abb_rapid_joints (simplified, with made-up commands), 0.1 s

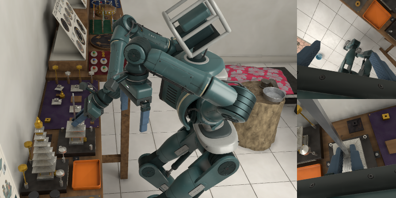R joints 125 -10 -120 91 -102 63 107, 514 99 113, 71 -1 -70, -2 -100 0, 17. L joints 3 127 27 96 -49 109 -136, 322 382 337, 2 3 -100, 37 -93 -2, 110. Torso joints 265. Base. Camera 423 1172 923, -15 -82 -55, -99 14 6
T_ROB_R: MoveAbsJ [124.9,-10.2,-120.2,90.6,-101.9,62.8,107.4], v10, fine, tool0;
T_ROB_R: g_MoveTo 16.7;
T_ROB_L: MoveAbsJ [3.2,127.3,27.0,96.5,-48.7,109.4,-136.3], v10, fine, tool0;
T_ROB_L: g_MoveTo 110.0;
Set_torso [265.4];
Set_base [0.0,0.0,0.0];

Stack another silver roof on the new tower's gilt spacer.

T_ROB_R: MoveAbsJ [125.0,-10.2,-120.1,90.4,-101.6,62.9,107.1], v10, fine, tool0;
T_ROB_R: g_MoveTo 31.7;
Set_base [0.1,0.1,0.0];
